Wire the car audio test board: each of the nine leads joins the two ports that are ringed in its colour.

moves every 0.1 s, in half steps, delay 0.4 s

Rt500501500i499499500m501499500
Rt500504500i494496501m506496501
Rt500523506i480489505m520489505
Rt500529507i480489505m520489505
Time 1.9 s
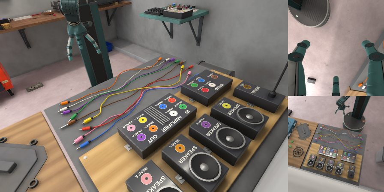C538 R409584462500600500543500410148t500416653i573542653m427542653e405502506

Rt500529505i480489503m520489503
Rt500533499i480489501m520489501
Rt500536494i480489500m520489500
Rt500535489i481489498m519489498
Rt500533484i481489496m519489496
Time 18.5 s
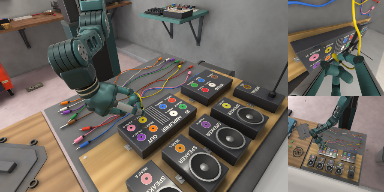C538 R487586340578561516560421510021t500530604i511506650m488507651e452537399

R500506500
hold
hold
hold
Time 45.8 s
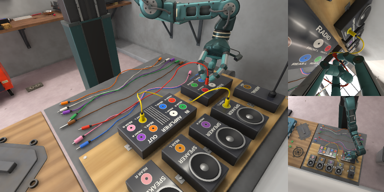C538 R550584377460563433471422444019t500530605i511506651m490506651e505528426

R498508501502502499500
R497516502504502499500
R497518499
R499514498
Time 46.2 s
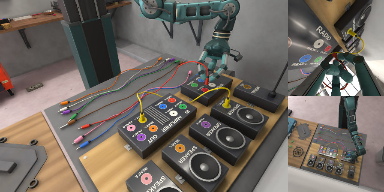C538 R550584377460562433472422444019t500530605i511506651m490506651e505528426

R500510500
R500508500
R500506500
hold
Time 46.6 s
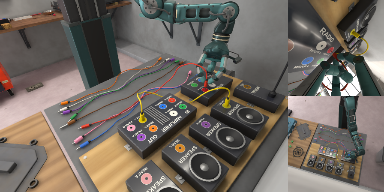C538 R549587377460564434471423443019t500530605i511506651m490506651e505528425

hold
hold
R500504500
R500508500
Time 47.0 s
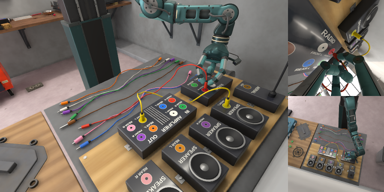C538 R549588377460564434471423443019t500529605i511506651m490506651e505528425

R498512501
R497516499
R499516498
R497516499
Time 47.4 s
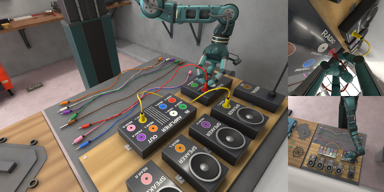C538 R549588377460564434471423443019t500530605i511506650m490506651e506527425

R496518498
R496518498
hold
Rt500499499
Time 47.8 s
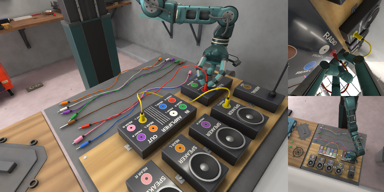C538 R550590377460563434471423444019t500530605i511506650m490506651e506527425

hold
hold
Ri496498497m504498497
Rt500501501i508505499m492505499
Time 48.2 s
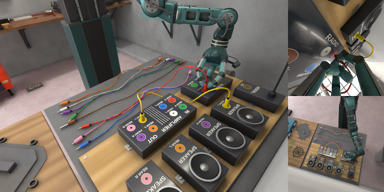C538 R549591377460564434471423443018t500530605i510506650m491505650e506527425

Rt500501502
Ri508505499m492505499
Ri504502501m497502501
Rt500500501i498499503m501499503
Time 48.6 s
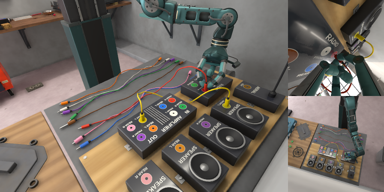C538 R549592377460564434471423443019t500529604i511507649m490506649e506527425

Rt500500498i495497502m504498502
Rt500499498i495497502m503498502
hold
Ri499499501
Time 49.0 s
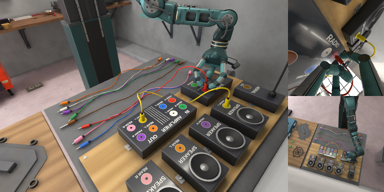C538 R549592377460564434471423443030t500529606i518511650m483510650e506527425

Ri499499501
Rt500501501i499499501
R500496500i499499501
R498476497493500500500t500501502
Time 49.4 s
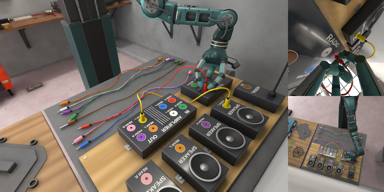C538 R549592377460564434471423443024t500529604i514508652m486508652e506527425

R497458495487500499500i498499500
R498466497491500497500i499499499
Ri500500499
hold
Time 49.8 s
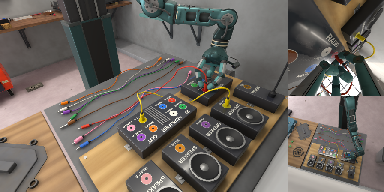C538 R549590376460563433471422444025t500530605i514508653m486508652e505528425

hold
hold
R500500500
Ri483490490m516491492
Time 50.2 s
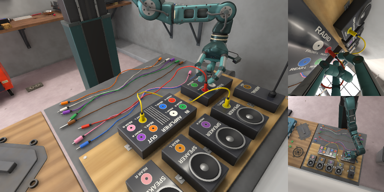C538 R549586376461560431470420448024t500530606i513507652m486508652e503530426

Rm516491490
Ri484491489m516491490
Ri484491488m516491488
Rm516491489
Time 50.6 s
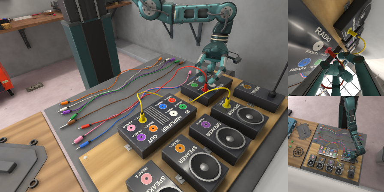C538 R549586376461560431470420448024t500530606i513507652m486508652e504530426

Rt500499498i485491489
hold
hold
hold
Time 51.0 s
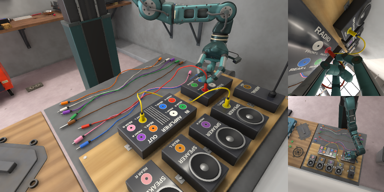C538 R549586376461560431470420448015t500530606i507504649m492505649e504530426

hold
R499508498
R498514497
R498520497
R496524498501500502500t500501502
R497528499
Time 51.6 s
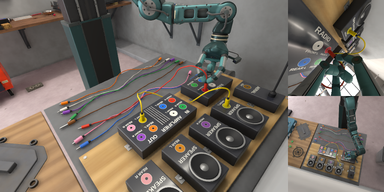C538 R549586376461560430470420448015t500529604i507504649m491505649e504529426

R497528499t500500499
R494532499
R493532497
R493530497
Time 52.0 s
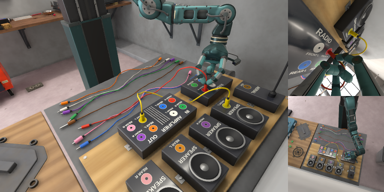C538 R549587375461560430470420449016t500530606i508504649m491505649e504529426

hold
hold
hold
Rt500500502i500500498m501499497
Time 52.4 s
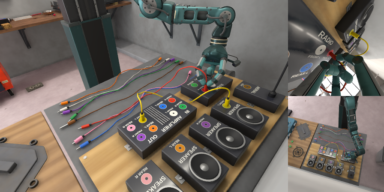C538 R549589376461559429469420449016t500529604i508505648m491505649e505528426

Ri508504499m492504499
hold
Rt500500498i508505498m492505498
Ri505503499m497502500
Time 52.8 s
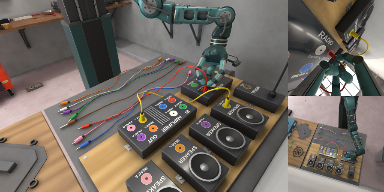C538 R549589376461559430469420449017t500529605i509505648m490506648e505528426

Ri500500503m501499503
Ri493496502m507496502
Rt500500501m506496502
Ri496498502m502499502
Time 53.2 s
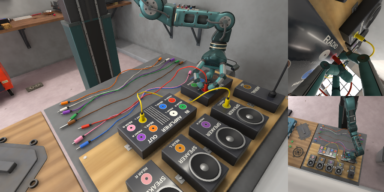C538 R548593375460560431470420448031t500529604i518511646m482511647e504529426

R502502499t500500502i496498502m500500503
Rt500500502i495497502
Ri500500502m500500501
R501498504i502501502
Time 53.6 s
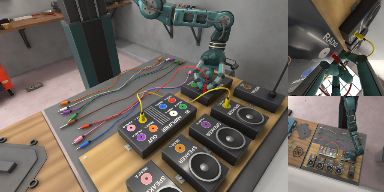C538 R548592375461560431470420448023t500529604i514508649m487508650e504529426

R507490514i504502501
R517472530502500499500i504502500
R532438553512500492500t500500499i502501498
R538410566519498490500i500500498
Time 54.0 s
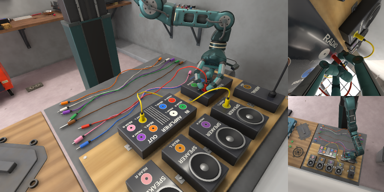C538 R548592376461560431470420448024t500529606i513508653m486508652e505529426

R531404537513482501500i498499499
R515416490501466516500
R500444438498456525500t500500501i498499501
R486468402495452529500
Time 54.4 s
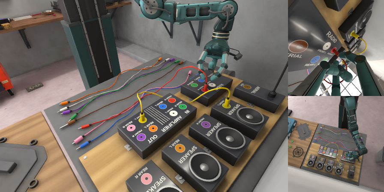C538 R554581385464567435467426442026t500529606i516509652m486508652e505529429

R472486384496452531500
R463492381496454531500
R452496383498456533500
R444498389500458533500
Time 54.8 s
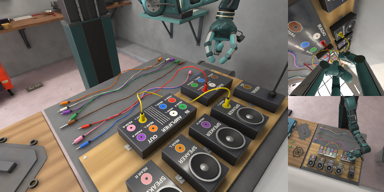C538 R556568378474563427492423436024t500529606i514508652m486508652e507527428

R435500397501460535500
R429498406504460538500
R419496417506462539500
R412496431507464541500
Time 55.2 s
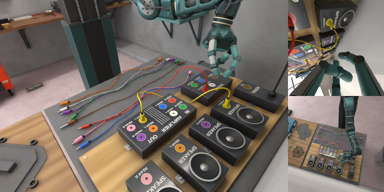C538 R546566350487557419535426442024t500529607i514508653m486508652e502528417

R406494444510466544500
R403492458512468544500
R401490474515470545500
R400492487518472546500
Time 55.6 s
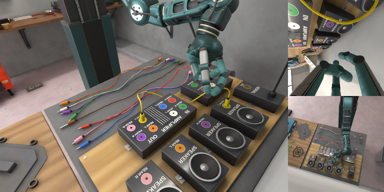C538 R529566332494558419568443454024t500529606i514508653m486508652e493531411

R398492502521476546500
R397494515525478546500
R399500528530478545500
R400506537532480546500
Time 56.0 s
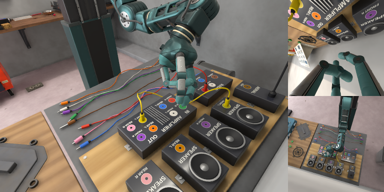C538 R511564325492563423589470466024t500529607i514508653m486508652e486534410

R403516545535482546500
R407528551537484545500
R410542556539486544500
R413554557539488541500
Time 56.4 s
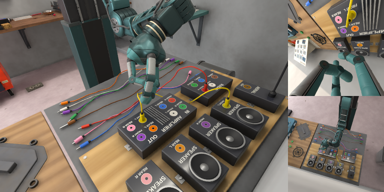C538 R489564329482573434598506481024t500529606i514508653m486508652e477539412

R417568557541490540500
R423576553541490540500
R437576539536490534500
R453568524529492526500
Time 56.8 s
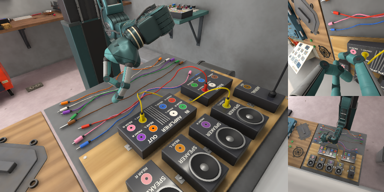C538 R466572343461581455590544501024t500529607i514508653m486508652e466545422

R472552511521496517500
R483536504514498510500
R491520501508498504500
hold
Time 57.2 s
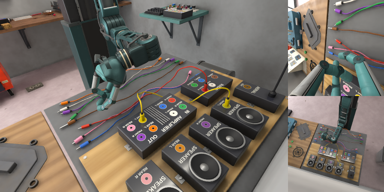C538 R451588352444578473576562521024t500529606i514508653m486508652e462547426

R500502500
R500500500500500500500
hold
hold
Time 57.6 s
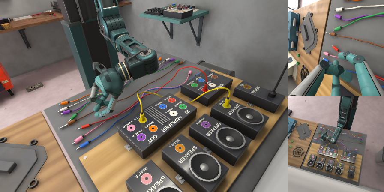C538 R448593352440577478572564527024t500529606i514508653m486508652e462547425

R489510495500498500500
R479520490
R472524487
R472524487500498500500
R473526489
